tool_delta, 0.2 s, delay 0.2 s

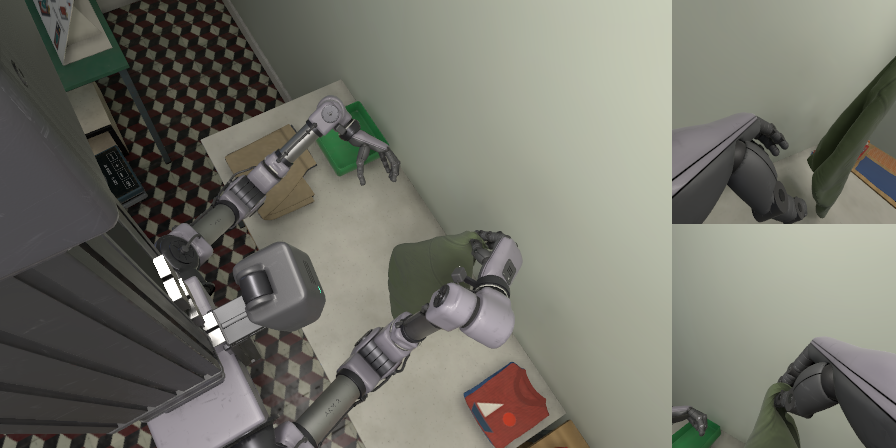R 347 970 369, -19 73 65, 78 -30 55, 0, tips 13 41 125, 21 51 126, 5 51 126, -11 47 121, -28 48 109. L 186 1240 638, 15 57 -81, -99 5 -15, 68, tips 15 -6 124, 24 -88 126, 5 -88 125, -14 -88 121, -36 -87 110. Base. Camera 1641, 5 93 37, 100 -6 0

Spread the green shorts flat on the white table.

R500500499500500500501t510547469i498471484m500485492r500500500l500500500 L500500500500500500499t500500500i500500499m500499501r500500500l500499500
